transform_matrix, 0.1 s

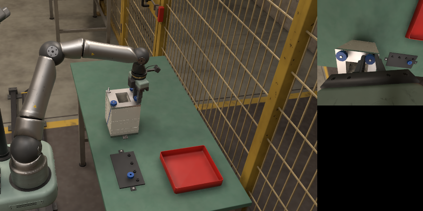R 537 212 201, 0 0 -100, 22 -98 0, 28. Base. Camera 104 -1162 1281, 29 74 -61, 95 -30 10
matrix: 0.975 0.222 0.001 0.537 0.222 -0.975 0.001 0.212 0.001 -0.001 -1.000 0.201; gripper: 0.028
base: 0.000 0.000 0.000

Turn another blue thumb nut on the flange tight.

matrix: 0.969 0.247 0.000 0.537 0.247 -0.969 0.001 0.212 0.001 -0.001 -1.000 0.200; gripper: 0.039
